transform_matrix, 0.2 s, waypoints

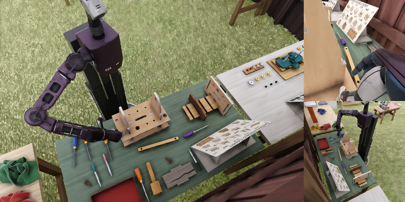R 371 -165 212, -26 45 -86, 85 52 2, 21, tips 13 15 104, 13 63 105, 5 36 62, -8 34 55, -18 33 50. Base. Camera 795 -295 1300, -37 33 -87, 65 76 1
matrix: -0.453 0.854 -0.255 0.371 0.728 0.519 0.448 -0.165 0.515 0.017 -0.857 0.212; gripper: 0.021; thumb: 0.013 0.015 0.104; index: 0.013 0.063 0.105; middle: 0.005 0.036 0.062; ring: -0.008 0.034 0.055; little: -0.018 0.033 0.050
base: 0.000 0.000 0.000

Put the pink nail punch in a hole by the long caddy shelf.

matrix: -0.453 0.854 -0.258 0.374 0.726 0.521 0.450 -0.172 0.518 0.016 -0.855 0.234; gripper: 0.022; thumb: 0.013 0.016 0.104; index: 0.013 0.064 0.105; ring: -0.008 0.034 0.054
